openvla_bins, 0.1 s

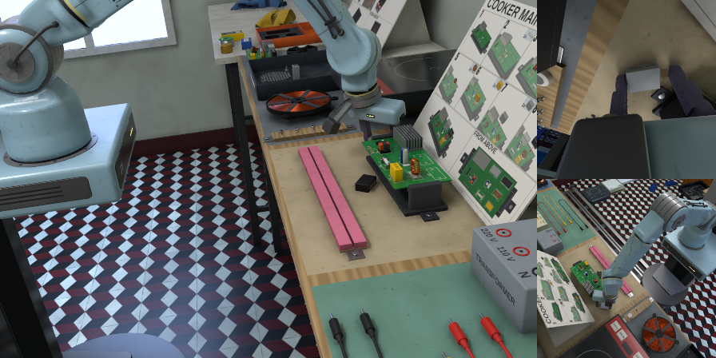R 207 -85 1132, 26 75 61, 77 21 -60, 52. Camera 469, -10 -89 -45

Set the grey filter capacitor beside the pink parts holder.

128 128 128 128 128 128 42
